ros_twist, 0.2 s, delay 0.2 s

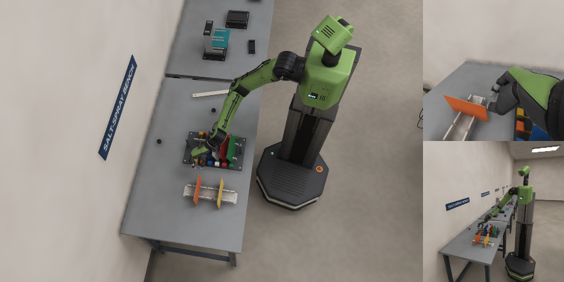R 482 -475 145, 56 15 -82, 23 -97 -2, 14, tips 15 33 124, 21 62 126, 4 61 125, -13 62 122. Base. Camera 1072 -8 1881, -39 -23 -89, -38 92 -8

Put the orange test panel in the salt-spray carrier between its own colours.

twist: {linear: {x: 0.147, y: 0.053, z: -0.026}, angular: {x: 0.13, y: 0.04, z: 0.01}}
gripper: {position: 0.014}
thumb: {thumb_x: 0.000, thumb_y: 0.000, thumb_z: 0.000}
index: {index_x: 0.000, index_y: 0.000, index_z: 0.000}
middle: {middle_x: 0.000, middle_y: 0.000, middle_z: 0.000}
ring: {ring_x: 0.000, ring_y: 0.000, ring_z: 0.000}
cmd_vel: {linear: {x: 0.000, y: 0.000}, angular: {z: 0.00}}
